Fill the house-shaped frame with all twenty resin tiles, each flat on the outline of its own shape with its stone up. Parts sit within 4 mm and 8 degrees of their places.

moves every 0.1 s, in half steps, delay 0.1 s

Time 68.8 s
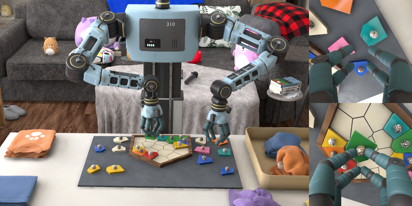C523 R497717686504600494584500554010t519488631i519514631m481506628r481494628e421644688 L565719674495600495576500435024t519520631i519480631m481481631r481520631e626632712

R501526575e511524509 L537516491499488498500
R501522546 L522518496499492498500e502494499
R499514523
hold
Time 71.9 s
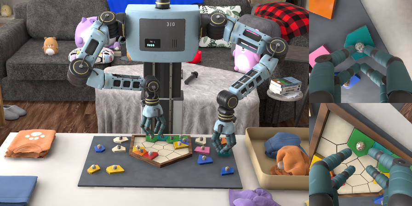C523 R498722699505600495585499553027t519478631i519521631m481519631r481482630e422650691 L570728671496600495581500441010t519512630i519486631m481494628r481506628e626634712

R483486484 L487434506501510502500
R474496476 L476446509501520502500t500490496
R468498468 L464462513500530500500i500517493
R459500460500498500500 L449478519500542500500
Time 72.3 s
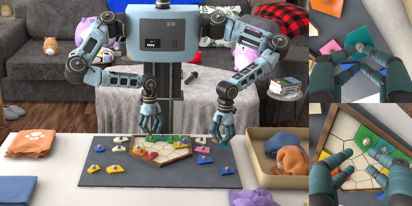C523 R495719696505600495585499553024t519480631i519520631m481520631r481481631e419647691 L568718672495600495576501435010t518512631i519486631m481494628r481506628e628630714

R453500453 L436488525500554500500
R446500445498498501500 L422496531500568500500
R440500438498498501500 L411498537500580500500e464526448
R437500435498496501500 L400500542500592500500e452528437
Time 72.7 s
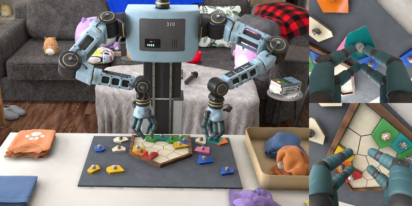C523 R488719687505600494584499554024t519480631i519520631m481520631r481481631e413643692 L557716676494600497551500414010t518512631i519486631m481494628r481506628e626632710

R435498434 L393498546500600500500e442530430
R435498434 L392498551500604500500e430530427
R434498432501498502500 L392498551500604500500
R434500432501498502500 L394498552500606500500
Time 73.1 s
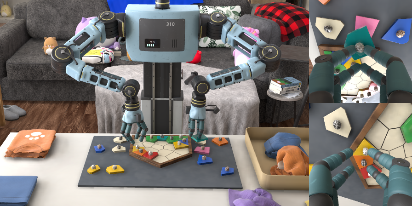C523 R477719676505600494583499555024t519480631i519520631m481520631r481481631e405638695 L540716684493600500496500400010t518512631i519486631m481494628r481506628e616637698

R436498431499496502500 L396498549501606502500
R435500434 L400500548501606502500
R437498433 L401500548501606502500
R435498434498498501500 L405498545500606500500
